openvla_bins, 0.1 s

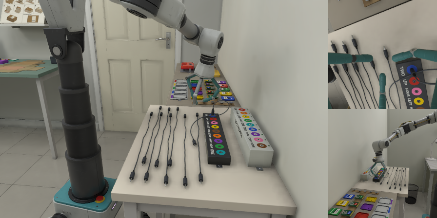R 147 -17 1034, -12 84 52, 59 48 -65, 47, tips 0 -29 168, 26 15 167, -26 15 167. Base. Camera 426, 0 -93 -38

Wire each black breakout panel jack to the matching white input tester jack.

128 133 131 133 139 135 68 128 128 128 128 128 128 128 128 128 128 128 128
